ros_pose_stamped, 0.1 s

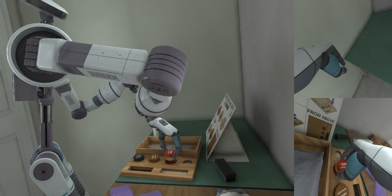R 472 -247 70, 0 -1 -100, 38 -92 1, 47, tips 21 21 153, 30 88 154, 5 90 155. L 609 392 180, -1 0 -100, -95 -31 0, 0, tips 22 -44 153, 25 -72 155, 8 -54 93. Base. Camera 72 -1059 475, 36 92 -15, 92 -38 -13
right_pose: {position: {x: 0.4721, y: -0.2474, z: 0.0701}, orientation: {x: 0.981, y: 0.196, z: 0.000, w: 0.003}}
right_gripper: {position: 0.0471}
right_thumb: {thumb_x: 0.0213, thumb_y: 0.0214, thumb_z: 0.1529}
right_index: {index_x: 0.0303, index_y: 0.0879, index_z: 0.1543}
right_middle: {middle_x: 0.0054, middle_y: 0.0899, middle_z: 0.1547}
left_pose: {position: {x: 0.6088, y: 0.3919, z: 0.1799}, orientation: {x: 0.811, y: -0.586, z: -0.003, w: 0.001}}
left_gripper: {position: 0.0000}
left_thumb: {thumb_x: 0.0216, thumb_y: -0.0440, thumb_z: 0.1530}
left_index: {index_x: 0.0247, index_y: -0.0721, index_z: 0.1554}
left_middle: {middle_x: 0.0084, middle_y: -0.0541, middle_z: 0.0931}
base: {forward: 0.0000, left: 0.0000, turn_left: 0.000}

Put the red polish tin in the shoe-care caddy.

right_pose: {position: {x: 0.4735, y: -0.2470, z: 0.0601}, orientation: {x: 0.981, y: 0.196, z: 0.000, w: 0.003}}
right_gripper: {position: 0.0323}
right_thumb: {thumb_x: 0.0218, thumb_y: 0.0372, thumb_z: 0.1502}
right_index: {index_x: 0.0293, index_y: 0.0801, index_z: 0.1530}
right_middle: {middle_x: 0.0058, middle_y: 0.0829, middle_z: 0.1527}
left_pose: {position: {x: 0.6094, y: 0.3923, z: 0.1812}, orientation: {x: 0.811, y: -0.586, z: -0.002, w: 0.001}}
left_thumb: {thumb_x: 0.0217, thumb_y: -0.0436, thumb_z: 0.1537}
left_index: {index_x: 0.0247, index_y: -0.0723, index_z: 0.1554}
left_middle: {middle_x: 0.0084, middle_y: -0.0542, middle_z: 0.0932}
